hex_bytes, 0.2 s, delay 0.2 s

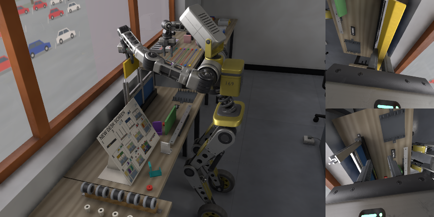R 7 705 1998, 0 100 0, 95 0 -32, 42. L -227 649 1745, 8 97 24, -95 0 32, 11. Base. Camera 1055, -2 50 87, 100 4 0

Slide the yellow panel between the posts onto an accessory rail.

8008008008008008009E082F7FE8AB800800800FFF800800800
